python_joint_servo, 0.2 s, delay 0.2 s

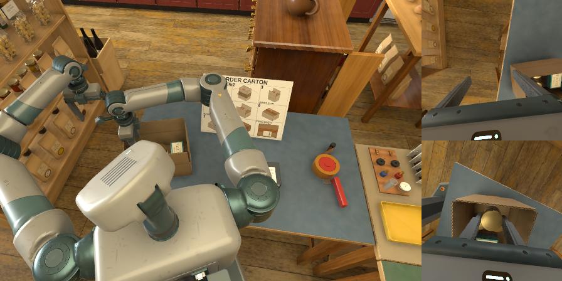R joints 89 7 -87 98 89 -93 12, 536 75 166, 0 0 -100, 98 -20 0, 57. L joints 92 32 -80 84 91 -101 -140, 686 205 237, 0 0 -100, -20 -98 0, 122. Torso joints 748. Base. Camera -113 -59 1029, 54 -17 -82, -32 -95 -2
right.servo_j([1.559, 0.129, -1.518, 1.708, 1.560, -1.624, 0.207])
right.gripper.move(0.057)
left.servo_j([1.612, 0.567, -1.401, 1.461, 1.581, -1.762, -2.448])
left.gripper.move(0.122)
torso.move(0.748)
base.move(0.000, 0.000, 0.000)

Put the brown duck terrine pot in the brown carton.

right.servo_j([1.426, 0.131, -1.608, 1.690, 1.413, -1.530, 0.194])
right.gripper.move(0.044)
